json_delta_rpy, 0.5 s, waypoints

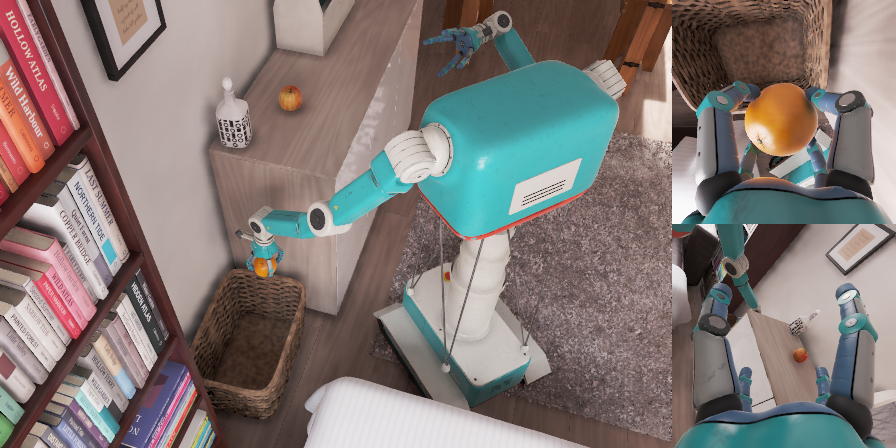R 432 -77 1032, -15 99 -7, 99 15 2, 126, tips 0 -73 123, 72 0 123, 0 72 123, -72 0 123. L 364 571 486, 3 7 -100, 100 -6 3, 68, tips 0 39 123, 41 0 123, 0 -43 123, -40 0 123. Camera -793 877 2072, 58 -28 -76, -45 -89 -1

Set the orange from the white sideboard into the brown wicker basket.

{"right": {"position": {"x": 0.4, "y": 0.3, "z": -51.7}, "rotation": {"roll": 0.2, "pitch": 0.4, "yaw": -0.1}}, "left": {"position": {"x": -0.6, "y": 0.0, "z": -51.3}, "rotation": {"roll": 0.1, "pitch": 0.0, "yaw": 0.0}, "grip": 0.42, "thumb": {"thumb_x": 0.0, "thumb_y": -15.1, "thumb_z": -3.8}, "index": {"index_x": -20.9, "index_y": 0.0, "index_z": -4.8}, "middle": {"middle_x": 0.0, "middle_y": 20.7, "middle_z": -4.0}, "ring": {"ring_x": 21.2, "ring_y": 0.0, "ring_z": -5.9}}}
